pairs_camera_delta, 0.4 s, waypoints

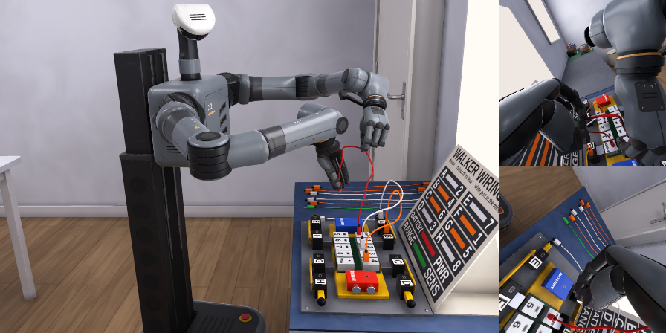R 246 50 1320, 37 93 0, 22 -9 97, 0, tips 14 39 122, 23 45 121, 6 60 126, -13 49 121. L 316 -39 1282, -20 98 7, -6 -9 99, 0, tips 17 -38 108, 24 -49 109, 6 -45 63, -14 -43 56. Base. Camera 623, -5 -95 -30

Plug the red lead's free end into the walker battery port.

R: position x=+10 y=+25 z=+6 rotation rx=-0.8 ry=+2.3 rz=-7.1 thumb thumb_x=+5 thumb_y=+18 thumb_z=-7 index index_x=+0 index_y=-2 index_z=-1 middle middle_x=+0 middle_y=-13 middle_z=-6 ring ring_x=+0 ring_y=+0 ring_z=+0 | L: position x=+3 y=+0 z=-2 rotation rx=+8.8 ry=-6.9 rz=-10.8 thumb thumb_x=+1 thumb_y=-11 thumb_z=-5 index index_x=-1 index_y=+11 index_z=-8 middle middle_x=+0 middle_y=+0 middle_z=+0 ring ring_x=+0 ring_y=+0 ring_z=+0 | base forward=+0 left=+0 turn_left=+0.0
